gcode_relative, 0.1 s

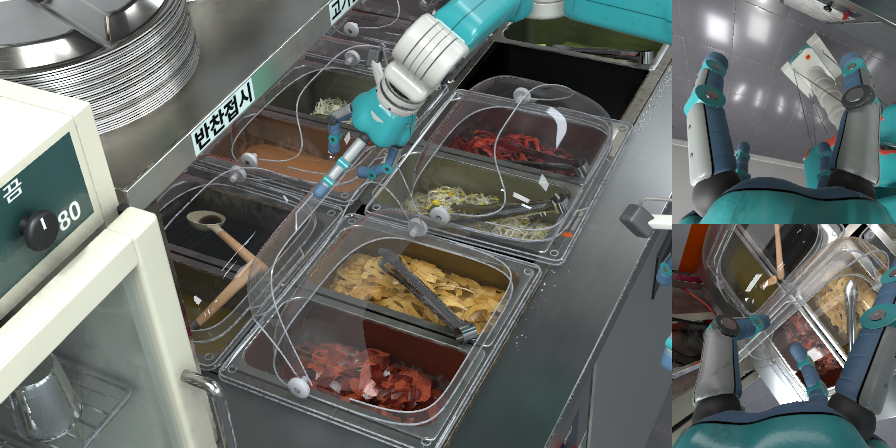R 428 -586 1104, 30 -45 -84, -34 77 -53, 33, tips 0 -28 123, 101 0 104, 0 19 123, -101 0 104. L 419 -1 1254, 0 0 -100, 0 -100 0, 126, tips 0 73 123, 73 0 123, 0 -73 123, -73 0 123. Camera 1025 391 1944, -38 -67 -64, -82 56 -10

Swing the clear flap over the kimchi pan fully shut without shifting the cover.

T1 G91 G1 X11.8 Y0.3 Z-2.6 A-0.2 B0.7 C-0.1 S33.1
